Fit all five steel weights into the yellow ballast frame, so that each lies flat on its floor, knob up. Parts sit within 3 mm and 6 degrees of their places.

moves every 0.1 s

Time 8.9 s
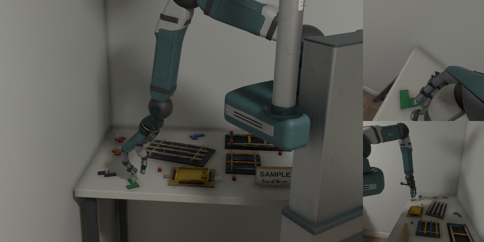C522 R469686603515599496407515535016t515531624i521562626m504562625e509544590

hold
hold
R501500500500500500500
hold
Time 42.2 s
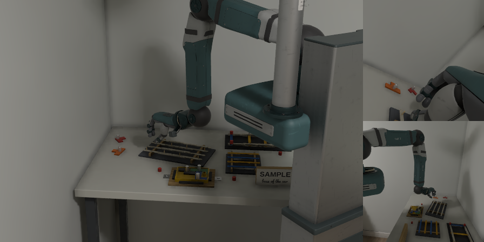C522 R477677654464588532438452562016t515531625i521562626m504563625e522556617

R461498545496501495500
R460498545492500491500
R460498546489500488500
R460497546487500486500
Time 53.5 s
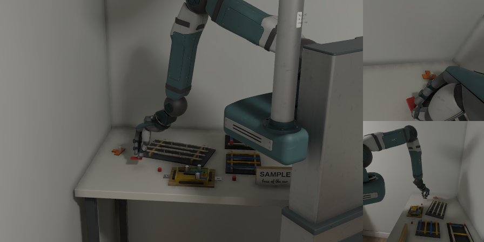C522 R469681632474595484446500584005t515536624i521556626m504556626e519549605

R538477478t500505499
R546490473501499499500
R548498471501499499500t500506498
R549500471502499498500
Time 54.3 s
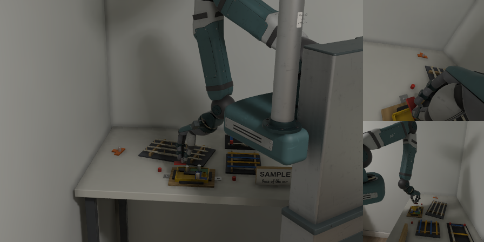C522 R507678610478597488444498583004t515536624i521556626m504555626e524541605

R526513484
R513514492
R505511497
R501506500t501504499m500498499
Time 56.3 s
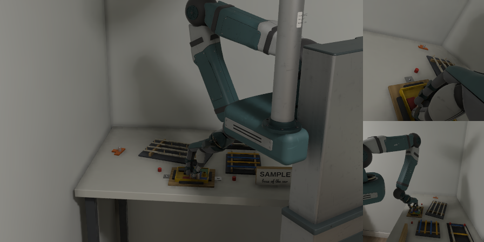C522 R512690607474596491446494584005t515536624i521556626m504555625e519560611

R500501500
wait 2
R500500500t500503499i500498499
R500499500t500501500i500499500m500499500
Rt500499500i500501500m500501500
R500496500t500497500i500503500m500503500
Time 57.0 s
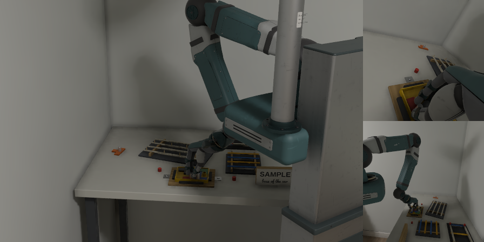C522 R512690607474596490446494584007t515535624i521556626m504556626e519560611

R500488500t500496500i500504500m500504500
R497478503501499500500t500500499i500501500m500501500
R486473512504497501500t500498500i500504500m500505500
R475473522509495503500
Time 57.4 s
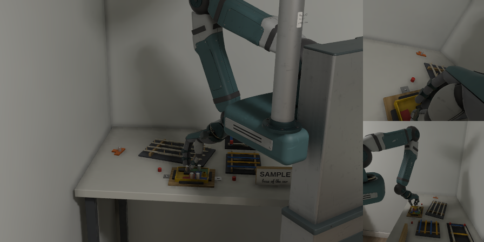C522 R509681611473596493444490582013t515532624i521560626m504560626e521551609

R465482531515493506500
R460493536520492509500
R458500537522492510500
R457502538521493509500
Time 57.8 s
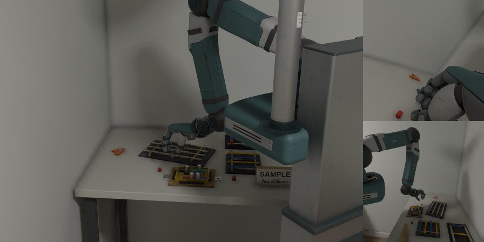C522 R492678626462591515439463570016t515531624i521562626m504563626e521553610

R456501538518494504500
R455501539513494497500
R453500541505494488500
R453499542499494481500
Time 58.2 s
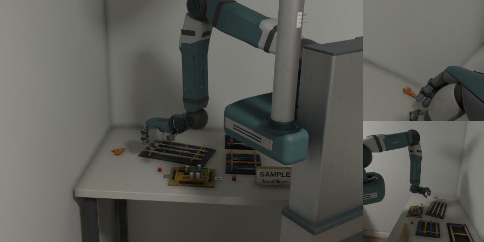C522 R473678642468591525430459558016t515531624i521562626m504563626e520555610

R454497541493493474500
R454497540488492470500
R456501538486492471500
R459508536487492473500
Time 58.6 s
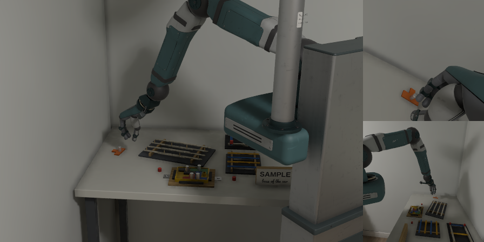C522 R456679657504600509415499553016t515531624i521562626m504563626e520552609

R470514527491493481500
R484519515495496490500
R495517505
R499509501
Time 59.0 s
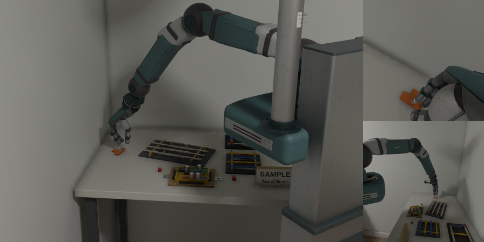C522 R450686663517598502413514548016t515531624i521562626m504563626e517567612

hold
hold
R499501500
R494505503
R490510506500499500500
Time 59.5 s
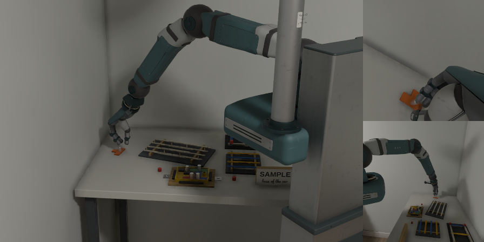C522 R449686663517599503413514548016t515531624i521562626m504563626e517569612

R490515506
R493516504
R497512501
R499506500t500506500i500494500m500494500
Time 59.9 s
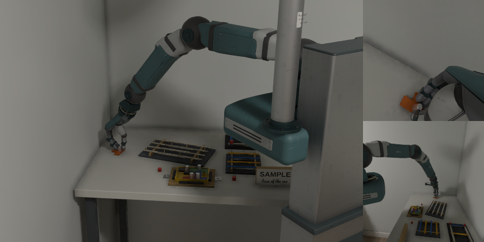C522 R446692665517598503413514547016t515531624i521562626m504563626e515577613

R500502500
Ri500494500m500494500
Rt500505500i500494500m500494500
Rt501500500i500499500m500494500
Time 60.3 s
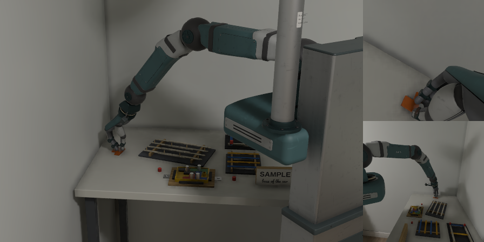C522 R446693665517599503413514547006t515536625i522557626m504556626e515577613

Rt501502499i499497499m500499499
Rt501506498i499496498m501499498
Rm501500499
R500498500
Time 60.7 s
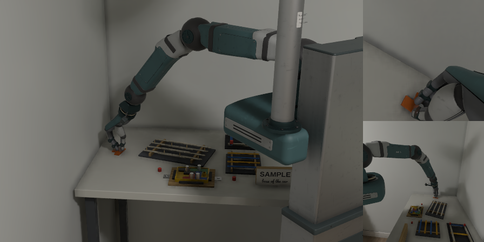C522 R446693665517599503413514547005t515536625i521556626m504555625e515577613

R500490500t500505499
R501479500499501500500m500498499
R502464498495507500500
R504455496490515500500
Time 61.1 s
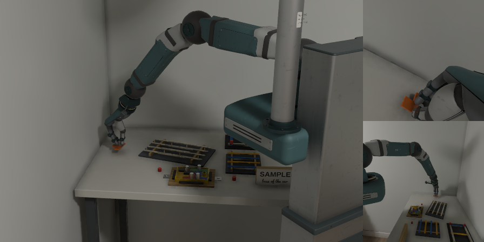C522 R446685664517599500415515550005t515536625i521556626m504556626e516571612

R506464493483528500500
R510481490477540498500t500505498
R512495488475546496500
R512499488477548495500
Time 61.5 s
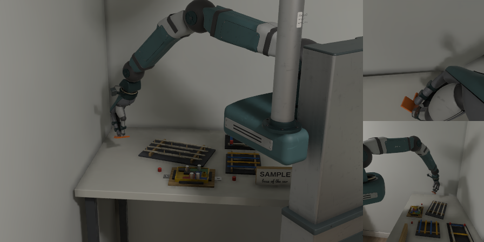C522 R449675659510593465448535578005t515536624i521556626m504556626e518564612

R514501486479550493500
R514501485482550491500
R514502484484550488500
R513501483487549486500
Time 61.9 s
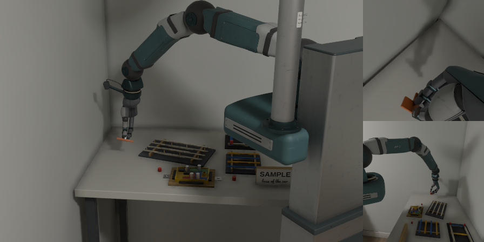C522 R454675652487581443512559580004t514536624i521556626m504556626e518565612

R513501482490548484500
R513500481493547482500
R513500480495547480500
R512499479498545478500
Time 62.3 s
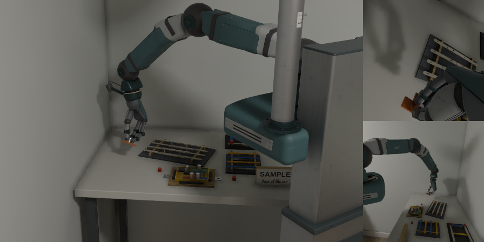C522 R459675645469581450571555544004t514536624i521556626m504556626e516567611

R511499478501544476500
R510501478503542474500
R508513480505537474500
R506526483506531477500
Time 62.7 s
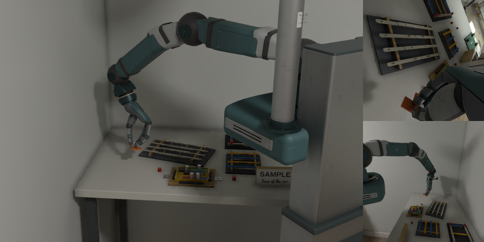C522 R463677638475592471597524495004t514536624i521556626m504556626e512575608

R504533489505519485500
R503531496502508494500
R502519500501502499500
hold
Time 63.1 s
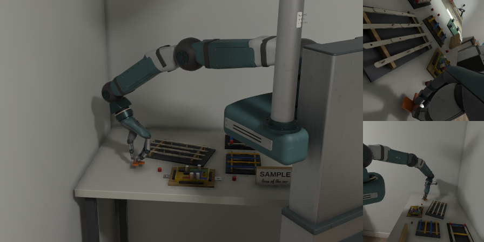C522 R465689635484596479597511479004t514536624i521556626m504556626e511591606

hold
R500500500
R500501500500500500500
R499504499501502498500
